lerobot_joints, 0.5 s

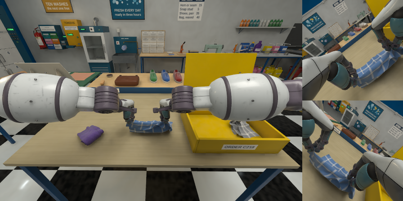R joints 131 45 -106 121 46 -66 80, 727 -75 105, 12 0 -99, 98 15 12, 0, tips 19 46 153, 34 60 154, 8 62 154. L joints 135 49 -110 122 -133 62 -102, 725 118 103, 11 0 -99, -98 15 -11, 0, tips 22 -47 154, 35 -63 154, 9 -61 155. Torso joints 367. Base. Head 0 32. Camera 246 0 520, 85 0 -52, 0 -100 0
{"right_j1.pos": 131.4, "right_j2.pos": 44.6, "right_j3.pos": -106.2, "right_j4.pos": 121.1, "right_j5.pos": 46.4, "right_j6.pos": -66.4, "right_j7.pos": 80.4, "right_grip.pos": 0, "right_thumb_x.pos": 19.2, "right_thumb_y.pos": 46.2, "right_thumb_z.pos": 153.5, "right_index_x.pos": 33.7, "right_index_y.pos": 60.2, "right_index_z.pos": 154.3, "right_middle_x.pos": 8.3, "right_middle_y.pos": 62.0, "right_middle_z.pos": 154.4, "left_j1.pos": 134.6, "left_j2.pos": 49.3, "left_j3.pos": -110.2, "left_j4.pos": 122.0, "left_j5.pos": -132.7, "left_j6.pos": 62.2, "left_j7.pos": -101.6, "left_grip.pos": 0, "left_thumb_x.pos": 21.5, "left_thumb_y.pos": -46.6, "left_thumb_z.pos": 153.8, "left_index_x.pos": 34.9, "left_index_y.pos": -62.7, "left_index_z.pos": 154.4, "left_middle_x.pos": 9.2, "left_middle_y.pos": -61.4, "left_middle_z.pos": 154.9, "t1.pos": 367.2, "forward.pos": 0.0, "left.pos": 0.0, "turn_left.pos": 0.0, "pan.pos": -0.1, "tilt.pos": 31.5}

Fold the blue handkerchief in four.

{"right_j1.pos": 125.9, "right_j2.pos": 46.2, "right_j3.pos": -110.0, "right_j4.pos": 131.9, "right_j5.pos": 32.0, "right_j6.pos": -73.5, "right_j7.pos": 92.8, "right_grip.pos": 0, "right_thumb_x.pos": 23.9, "right_thumb_y.pos": 72.6, "right_thumb_z.pos": 143.4, "right_index_x.pos": 30.3, "right_index_y.pos": 49.0, "right_index_z.pos": 148.9, "right_middle_x.pos": 7.9, "right_middle_y.pos": 50.6, "right_middle_z.pos": 147.9, "left_j1.pos": 128.7, "left_j2.pos": 51.4, "left_j3.pos": -113.6, "left_j4.pos": 132.9, "left_j5.pos": -147.8, "left_j6.pos": 69.3, "left_j7.pos": -88.7, "left_grip.pos": 0, "left_thumb_x.pos": 24.2, "left_thumb_y.pos": -72.9, "left_thumb_z.pos": 144.1, "left_index_x.pos": 31.2, "left_index_y.pos": -52.0, "left_index_z.pos": 149.7, "left_middle_x.pos": 7.4, "left_middle_y.pos": -49.7, "left_middle_z.pos": 148.2, "t1.pos": 366.3, "forward.pos": 0.1, "left.pos": -0.1, "turn_left.pos": 0.0, "pan.pos": -0.1, "tilt.pos": 31.5}
